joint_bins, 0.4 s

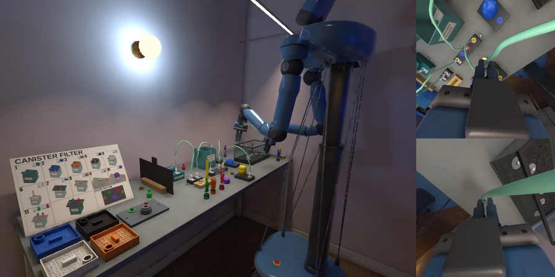R joints -13 -22 119 -4 -81 -50, 351 -168 928, 26 -1 -96, 86 -45 24, 10. L joints -18 2 118 -3 -108 -39, 455 105 1045, 22 -2 -98, -81 -56 -17, 10. Torso joints 830. Base. Camera -294 1345 1294, 63 -76 -17, -77 -64 3

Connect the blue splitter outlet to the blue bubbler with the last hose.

110 159 97 150 154 179 1 176 126 145 166 142 137 0 128 128 128 128
